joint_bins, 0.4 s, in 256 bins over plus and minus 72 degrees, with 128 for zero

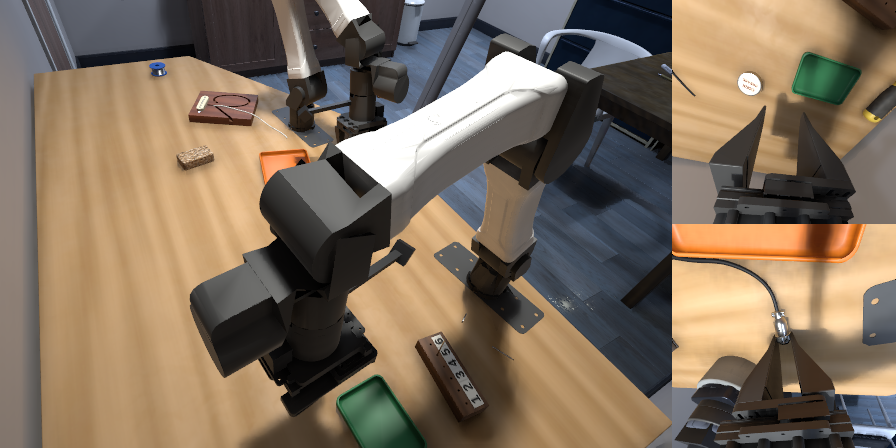R joints 104 -21 147 46 93 -67, 65 -115 15, 2 16 -99, -15 -98 -16, 17. L joints 0 24 78 78 90 -1, 397 297 110, 0 -1 -100, 2 100 -1, 45. Camera 558 449 542, -47 -53 -70, -80 59 8

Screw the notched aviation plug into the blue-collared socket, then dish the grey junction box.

128 127 127 131 128 128 23 128 128 128 128 128 128 129
